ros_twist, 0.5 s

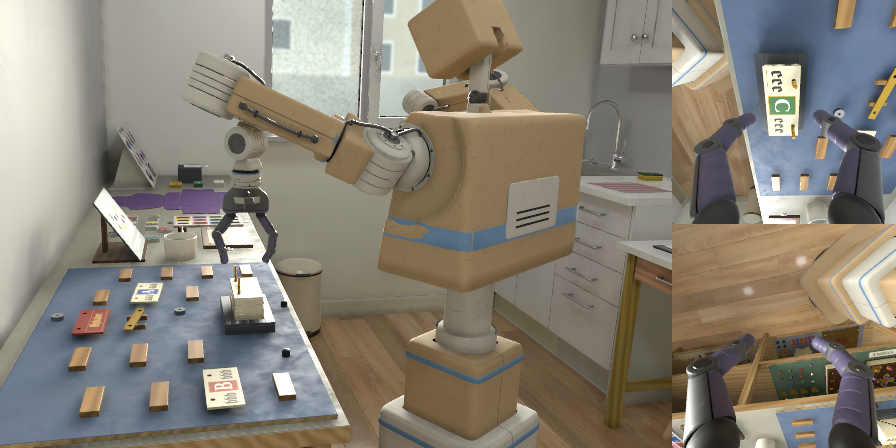R 377 -262 150, 0 0 -100, -71 70 0, 68, tips 0 -43 146, 0 42 147. L 344 316 151, 0 0 -100, 51 86 0, 68, tips 0 43 146, 0 -42 147. Base. Camera -677 1092 518, 68 -70 -22, -71 -71 3

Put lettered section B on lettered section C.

right_twist: {linear: {x: 0.000, y: 0.001, z: 0.000}, angular: {x: 0.00, y: 0.00, z: 0.00}}
right_gripper: {position: 0.069}
right_thumb: {thumb_x: 0.000, thumb_y: 0.000, thumb_z: 0.000}
right_index: {index_x: 0.000, index_y: 0.000, index_z: 0.000}
left_twist: {linear: {x: 0.000, y: 0.001, z: 0.000}, angular: {x: 0.00, y: 0.00, z: 0.00}}
left_gripper: {position: 0.068}
left_thumb: {thumb_x: 0.000, thumb_y: 0.000, thumb_z: 0.000}
left_index: {index_x: 0.000, index_y: 0.000, index_z: 0.000}
cmd_vel: {linear: {x: -0.008, y: 0.001}, angular: {z: 0.409}}
